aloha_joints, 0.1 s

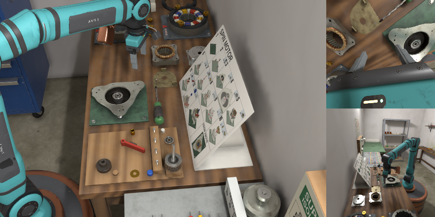R joints -18 2 102 -1 76 -117, 641 185 921, 0 -1 -100, -71 -70 1, 82. Camera 233 -841 1801, 30 62 -73, 89 -46 -1
[-0.312, 0.030, 1.779, -0.011, 1.332, -2.036, 0.74]

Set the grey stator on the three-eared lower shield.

[-0.329, 0.132, 1.640, -0.008, 1.363, -2.020, 0.82]
